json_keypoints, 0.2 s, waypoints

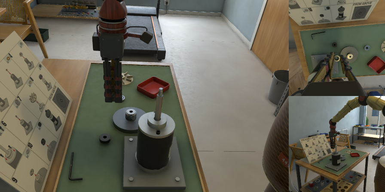R 681 -215 180, -1 1 -100, -29 -96 0, 22. Base. Camera 790 340 568, -27 -77 -57, -95 29 6
{"arm": {"points": [681.7, -216.1, 299.9, 686.7, -195.1, 180.0, 674.6, -235.5, 179.9]}, "base": [0.0, 0.0, 0.000]}

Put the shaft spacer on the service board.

{"arm": {"points": [703.3, -247.6, 248.2, 709.9, -229.0, 128.2, 697.3, -265.6, 128.1]}, "base": [0.2, -0.1, 0.000]}
